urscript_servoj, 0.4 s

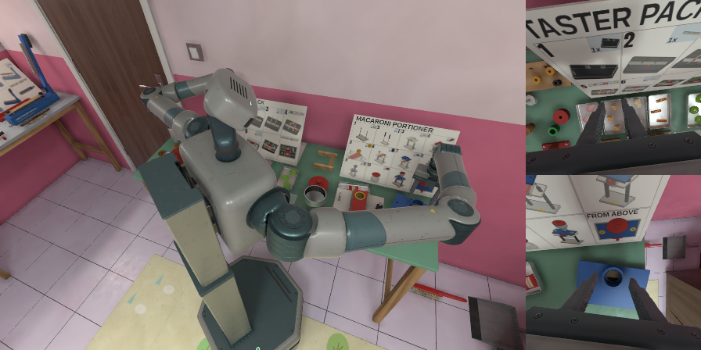R joints 82 31 -91 66 -94 82 15, 754 -255 59, 0 0 -100, 34 -94 0, 69. L joints 114 103 -107 129 90 -98 62, 341 548 170, 0 -1 -100, 57 -82 1, 36. Torso joints 703. Base. Camera -127 -495 987, 34 60 -73, 83 -56 -7
servoj([1.4316, 0.5390, -1.5845, 1.1503, -1.6467, 1.4306, 0.2690]) # right
rq_move(118) # right
servoj([1.9960, 1.7917, -1.8687, 2.2559, 1.5700, -1.7051, 1.0866]) # left
rq_move(183) # left
set_torso([0.703])
set_base([0.000, 0.000, 0.0000])

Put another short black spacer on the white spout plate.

servoj([1.4331, 0.5378, -1.5843, 1.1480, -1.6460, 1.4325, 0.2677]) # right
servoj([1.9602, 1.9569, -1.8426, 1.9760, 1.4647, -1.7015, 0.6417]) # left
set_torso([0.702])
set_base([0.000, 0.000, -0.0002])
